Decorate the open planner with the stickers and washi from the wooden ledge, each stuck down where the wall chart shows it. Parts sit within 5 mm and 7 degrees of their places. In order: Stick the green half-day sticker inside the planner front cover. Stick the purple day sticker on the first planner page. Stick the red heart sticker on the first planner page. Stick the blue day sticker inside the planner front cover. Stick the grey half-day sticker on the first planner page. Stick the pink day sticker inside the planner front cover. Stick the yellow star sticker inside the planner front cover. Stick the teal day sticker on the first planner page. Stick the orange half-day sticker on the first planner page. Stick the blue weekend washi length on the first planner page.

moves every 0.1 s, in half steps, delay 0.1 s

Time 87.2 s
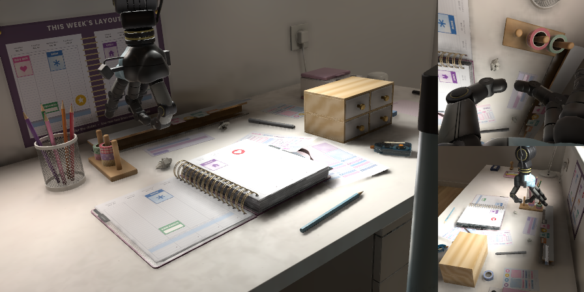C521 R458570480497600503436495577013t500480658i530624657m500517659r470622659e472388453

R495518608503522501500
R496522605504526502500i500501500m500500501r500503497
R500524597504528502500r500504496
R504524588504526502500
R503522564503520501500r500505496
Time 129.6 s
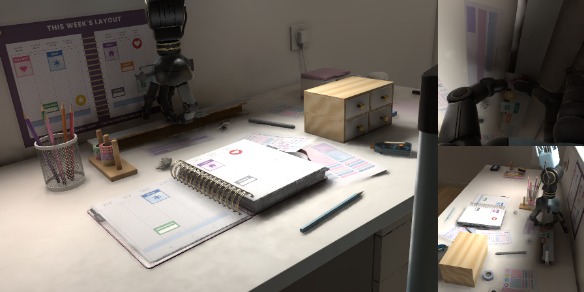C521 R468582515499600501437499578009t500482657i530611668m500515659r470611667e485410463

R500484500
R500478500t500502500
R499476498t500500501i500513490m500501501r500512491
R499482498
Rt500499501i500512491r500511491
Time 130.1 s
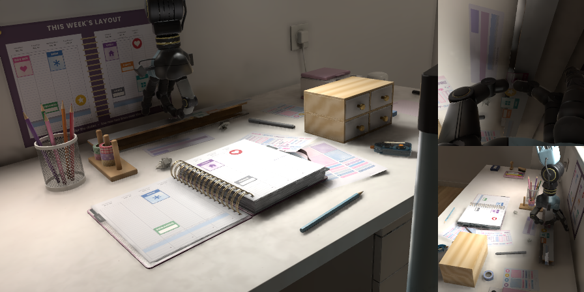C521 R468577515499600501437499578007t500484657i530620661m500514659r470619662e485405463

Rt500499501r500506495
Rt500499501
Rt500499501
hold
Rt500499500
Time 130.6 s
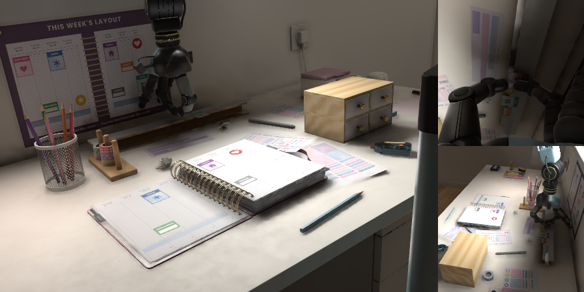C521 R468577515499600501437499578008t500483659i530625657m500515659r470625656e484406463

R506496491
R516488473
R522480448
R523476421
R519476400
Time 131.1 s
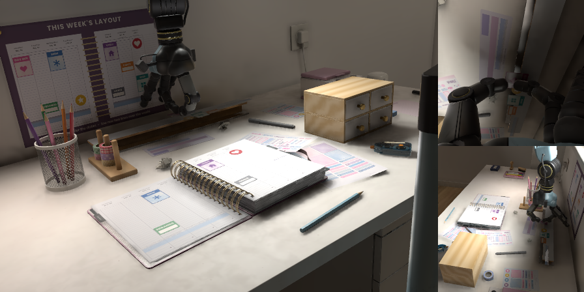C521 R471574507499600501437499578009t500482658i530625657m500515659r470625657e486397462

R513476390499498498500t500500499
R506480387
R499484387t500501499
R493488386
R489490386
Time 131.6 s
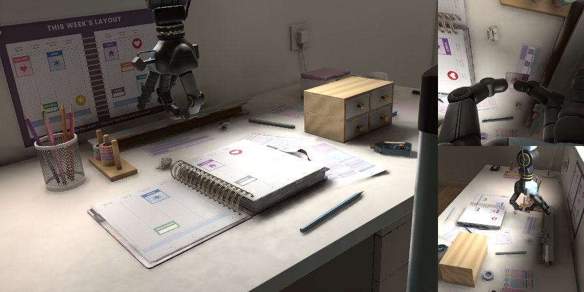C521 R473568475499600501436499577009t500482658i530625657m500515659r470625657e481385457

R485492387
R483496388
R479500385
R476504387497498499500
R471508388
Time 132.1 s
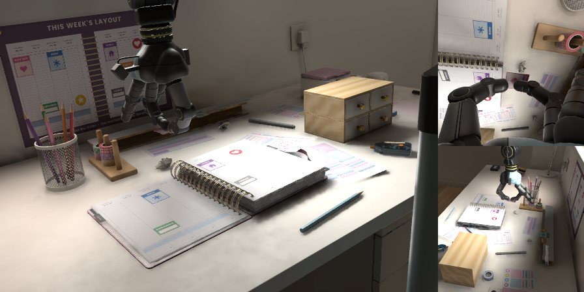C521 R468567445500600501436499577008t500483658i530625657m500515659r470625657e469383450

R466514391
R461522394
R457530399t500500501
R451540412500498500500
R448550429e439558461
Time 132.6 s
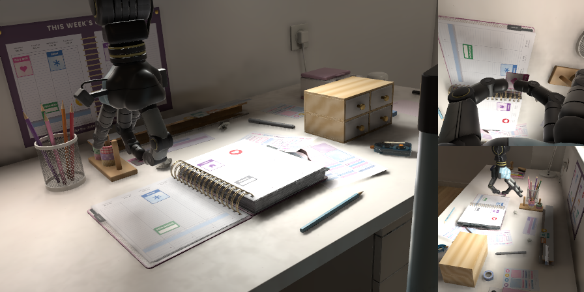C521 R458574419500600500435500576009t500483658i530625657m500515659r470625657e452391439

R451554453
R462548477t500501500
R474532493
R487516499
hold
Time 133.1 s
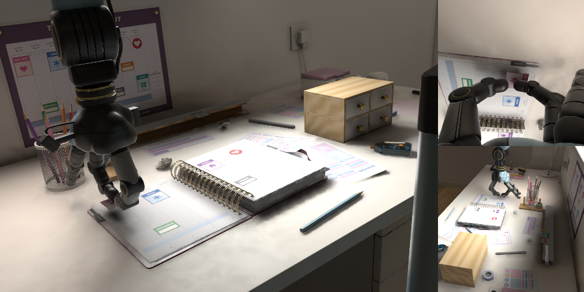C521 R449584412500600500435500576008t500483658i530625657m500515659r470625657e443402433

hold
hold
Rt500500499
hold
Rt500499499
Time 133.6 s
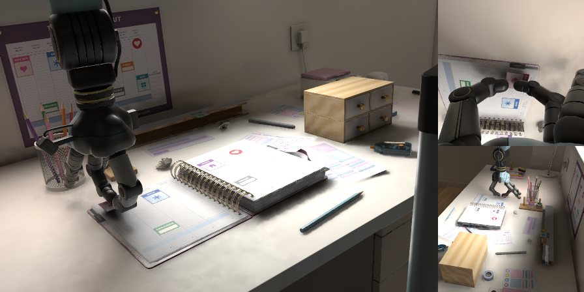C521 R449584412500600500435500576008t500484658i530625657m500515659r470625657e443402433

hold
Rt500499500
R503502501499498498500
R506508498
R506512498499496498500
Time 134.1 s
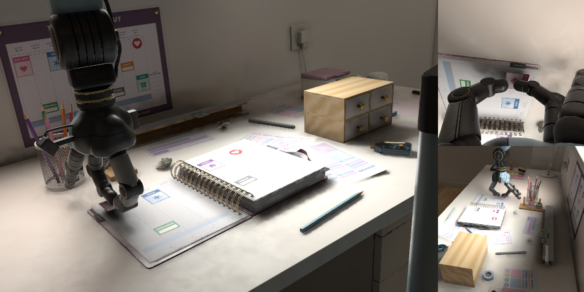C521 R450586412501600499434501575008t500483657i530625657m500515659r470625657e443402433

R506512498496496498500
R506512498t500500501
R504512500
R502510499
R498510501
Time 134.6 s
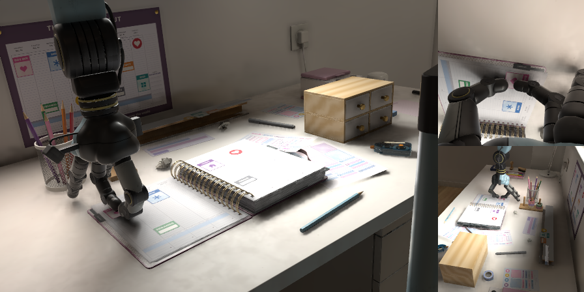C521 R451588412502600498433503574009t500482658i530625657m500515659r470625657e443405433

R500508500
Rm500500501
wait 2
Rt500497501m500504502
Rt500493501m500508502
Rt500492500m500509502
Rt500492501m500510503
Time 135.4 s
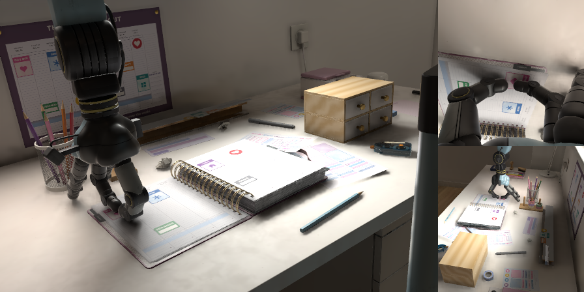C521 R451589412501600498433502574011t500481657i530625657m500516659r470625657e443406434

Rt500492501m500509503
Rt500493502m500509504
hold
R504504495t500494502m500508504
R506504494t500495503m500508505
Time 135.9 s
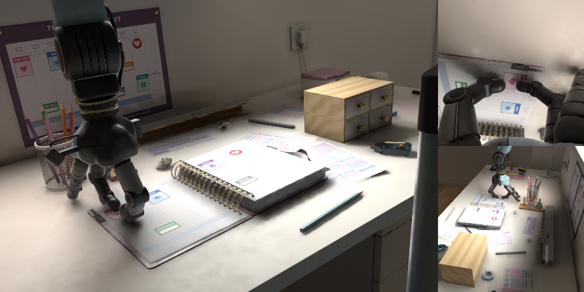C521 R451589412501600498433502574022t500476657i530625657m500521658r470625657e443406434

R504504495t500501501m500503502
Rt500505499i500498502m500496499r500496503
R502506496t500508497i500494505m500492497r500493506
R502504496500500500500t500508497i500492507m500490496r500493506
R503494498503500501500i500492507m500493498r500492506
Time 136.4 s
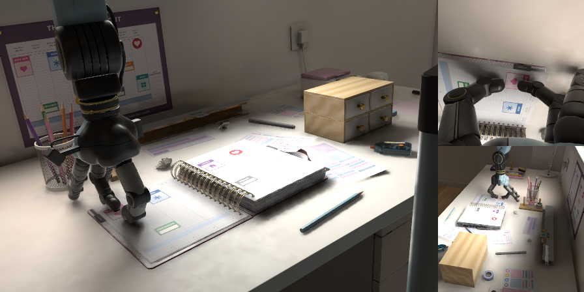C521 R451589411501600498433502574014t500480656i530620661m500517657r470620661e443406434

R502488499504500502500t500497502i500497502m500504503r500501500
R502490499i500507494r500507494
R500496500i500508493
Ri500507494
Rr500505496
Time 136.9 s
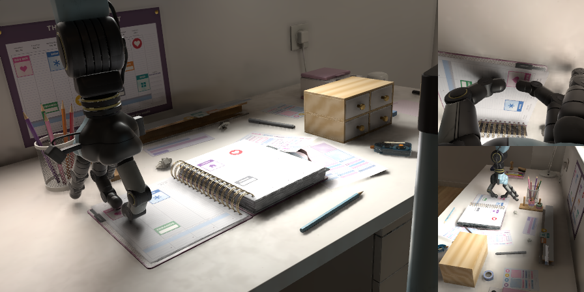C521 R452587411500600500433500574019t500477658i530623659m500520660r470621660e444405434

Rr500503497
Rr500504496
R497500502r500501499
R487502513499500498500r500501499
R480504520
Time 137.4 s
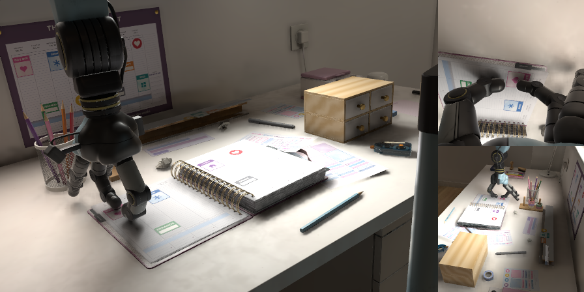C521 R451587411500600500433500574020t500477658i530624657m500521660r470625657e443405433

R486510516497500499500
R496512505
R501510502
hold
Rm500501502
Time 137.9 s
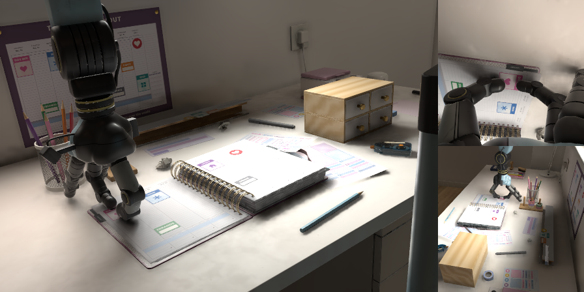C521 R448589414501600498433502574020t500477657i530624657m500520659r470624657e443405433

Rm500500501
Rt500502500i500497502m500497500r500497503
Rt500504499i500493506m500494498r500493506
R504500500i500493506r500493506
R513480499i500492506m500496499r500492506
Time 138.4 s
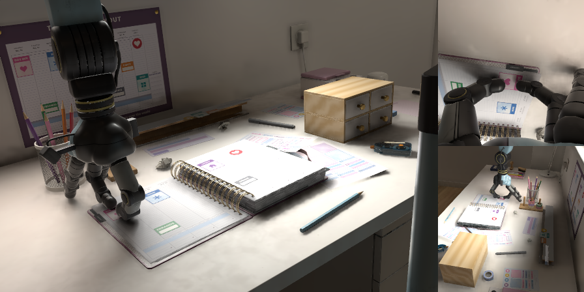C521 R448589414501600498433502574015t500478656i530620661m500517658r470621660e443405433

R524452504t500504499i500492506m500496499r500492506
R537426517503500501500t500505499i500492506m500495499r500492506
R548418534t500500502i500510492m500503503r500510492
R553424557501500502500t500499502
R553436575r500511491
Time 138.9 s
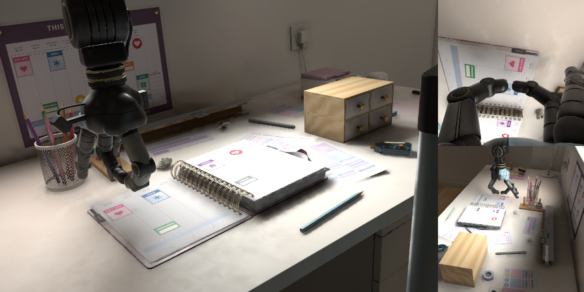C521 R458572421500600500433500574010t500482657i530619662m500515659r470621661e453388439

R551450591500500500500
R546464599500500500500i500502498
R542476603501500502500
R540484607
R536492612503500501500
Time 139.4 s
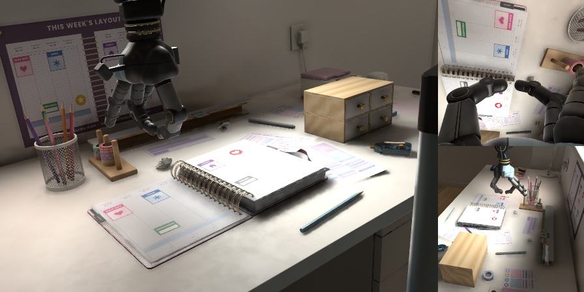C521 R469563444499600501433499574012t500481658i530624657m500517660r470624657e473378450

R532498613
R528504610503500501500
R526510611
R522514612502500503500
R517518612
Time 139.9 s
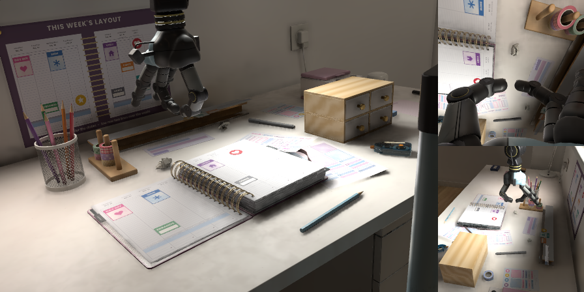C521 R476564473498600502433497574013t500481658i530624657m500517660r470624657e487381458

R514522612504502502500
R510526612
R505530608504500502500
R500534607
R492536600504500502500
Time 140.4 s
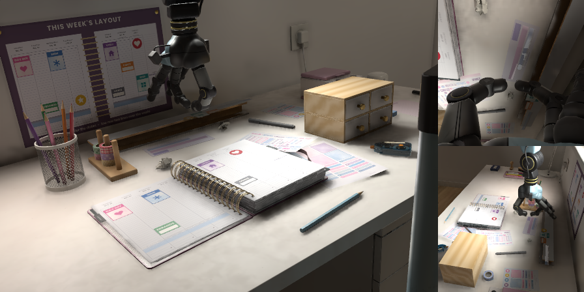C521 R479571503496600504433495574013t500481658i530624657m500517660r470624657e495394465

R484536583
R482530561
R485522540e492540503
R492512517e490520499
R496504505
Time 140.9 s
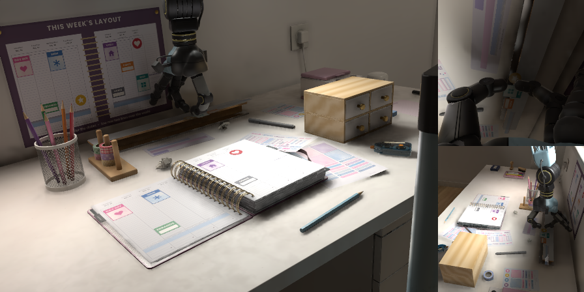C521 R475579521496600504433494574013t500481658i530624657m500517660r470624657e495407467

hold
hold
hold
R501510497
R502518496
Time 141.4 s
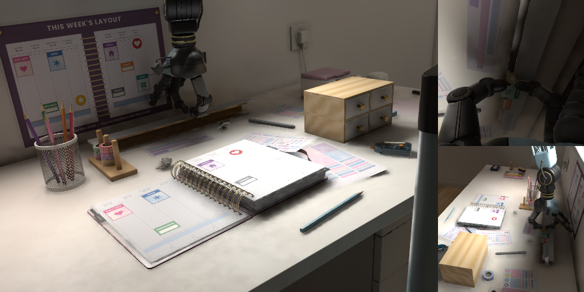C521 R475579520496600505433493574013t500481658i530624657m500517660r470624657e495407467

R502520496
R500512500
R500506500
hold
hold
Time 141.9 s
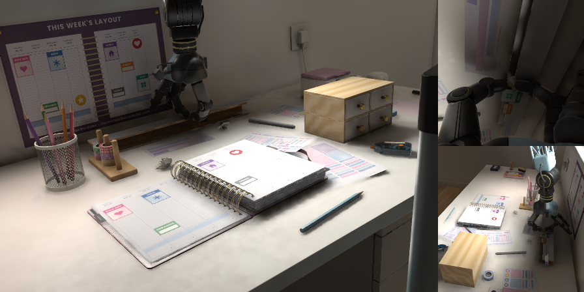C521 R476582520496600505433493574012t500481658i530624657m500516659r470624657e495410467

Rt500504500m500498501
R500502500t500505500m500497501
Rt500505500
Rt500499500m500496501
Rm500496501
Rt500498500m500496501
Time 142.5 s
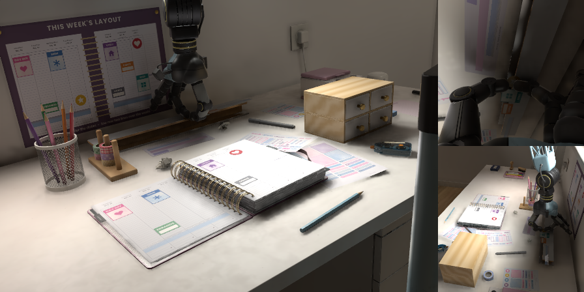C521 R475582520496600505433493574005t500483658i530624657m500512659r470624657e495410467

Rm500496501
Rm500496501
Rt500501500m500501501
Rt500503499i500497503m500498500r500498502
Rt500504498i500493506m500498499r500494505
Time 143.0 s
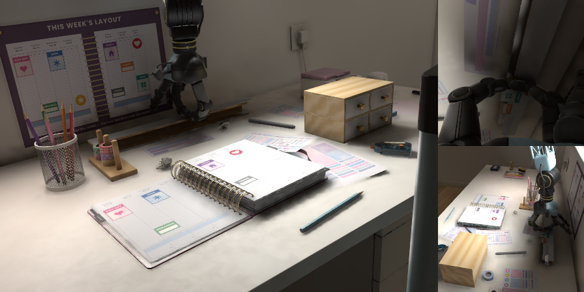C521 R475582520496600505433493574002t500483658i530624657m500509659r470624657e495410467

Ri500493506r500493506
R498502501t500503499i500492506r500493506
Ri500492506r500493506
Ri500492506
R498502501496500498500i500492505m500499500r500497502
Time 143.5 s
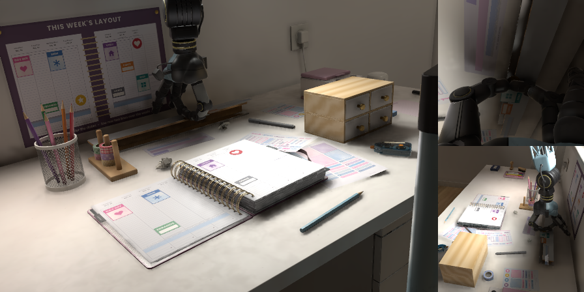C521 R476582520496600505433494574000t500486657i530612667m500507658r470614666e495410467

R497502502494500494500
R497500502494500494500i500496502
R498500501495500496500t500502500i500498501r500498502
Ri500498501m500499500r500496502
Rr500497502
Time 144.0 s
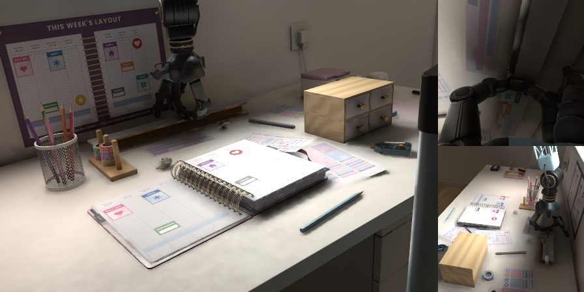C521 R475582520499600501433499574000t500486657i530606670m500507658r470612668e492412466

R500498500
R500492500r500497502
R500488500t500502499m500498500r500497502
R500482500
R499476498
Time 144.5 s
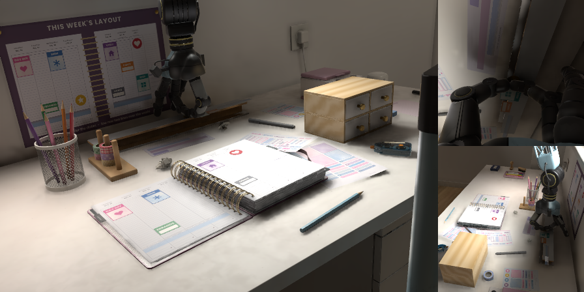C521 R475579520499600501433499574000t500486657i530605671m500507659r470608670e492409466

R500478500
R500488500
hold
R500500500
hold
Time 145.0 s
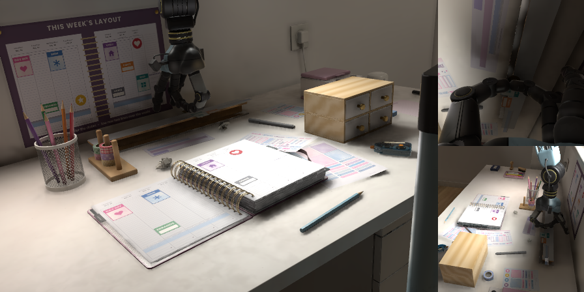C521 R475577520499600501433499574000t500486657i530605671m500507659r470607670e492407466

R501494487i500501500
R503488467i500503499m500499500r500501499
R507480441500498500500t500501500i500504498r500502498
R510478415i500505497r500504497
R512480395501498502500i500505497r500505496
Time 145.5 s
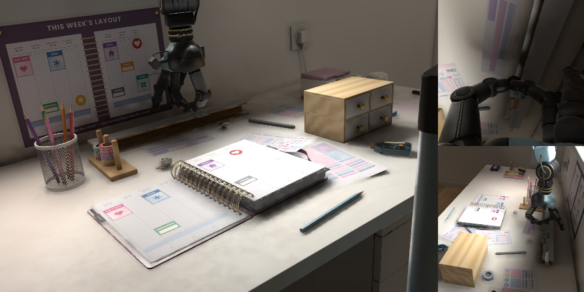C521 R477573509499600501432499573000t500486658i530609669m500507659r470609669e491398464

R511484386501498502500i500505496r500505497
R512488385501498502500i500504497m500499500r500505497
R513492387500496500500
R515496386500496500500i500503498r500502498
R514498384
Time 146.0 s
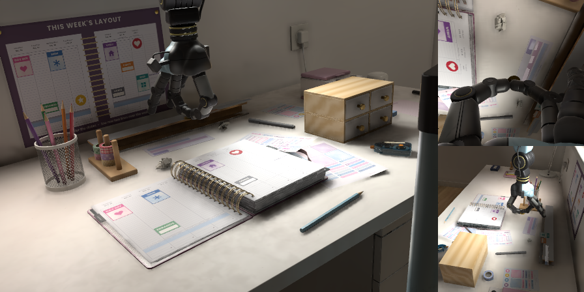C521 R480570479497600503430496572000t500486658i530615665m500507660r470615665e489387461

R513500383501498502500r500502499
R512502385i500501499r500502499
R512504385501498502500i500501499
R512506385r500502498
R514510384500496500500
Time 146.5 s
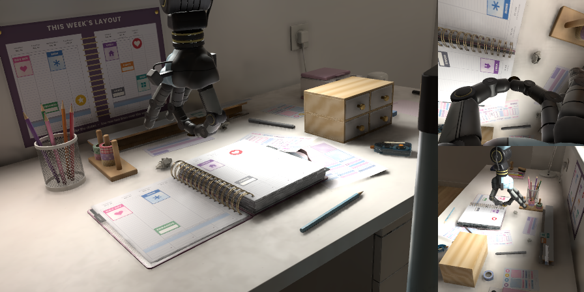C521 R484571449496600505429494571000t500486658i530617663m500507660r470615665e485387459

R514514384501496502500m500499500e482536502
R512518385e483550504
R514520389501498502500r500505496
R512528393
R511538403501496502500
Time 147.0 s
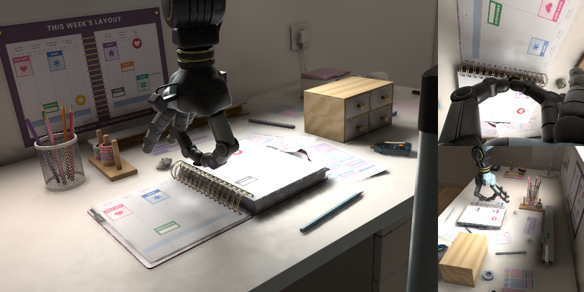C521 R487576419494600506428492569000t500486658i530617663m500507660r470618663e479400459

R509542425
R508542452i500501500
R502530477
R500514493
Ri500501499
